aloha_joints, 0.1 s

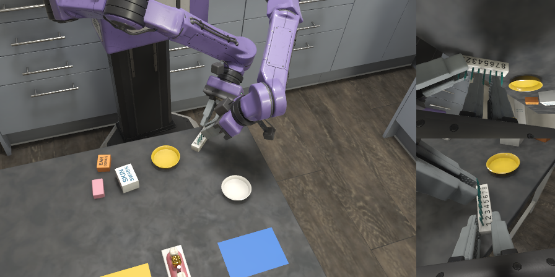R joints 116 -17 56 87 47 123 103, 472 4 842, 49 -65 -58, -79 -61 1, 21. L joints 109 6 52 57 133 100 39, 516 -20 875, -48 -39 -79, 61 -79 2, 13. Torso joints 625. Camera 1118 -359 1643, -57 32 -76, 44 90 5
[1.904, 0.096, 0.916, 1.002, 2.323, 1.752, 0.672, 0.14, 2.021, -0.293, 0.983, 1.518, 0.819, 2.149, 1.800, 0.22, 0.625]

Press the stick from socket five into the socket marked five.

[1.972, 0.125, 0.932, 1.115, 2.319, 1.597, 0.763, 0.14, 2.021, -0.293, 0.983, 1.517, 0.819, 2.148, 1.800, 0.18, 0.625]
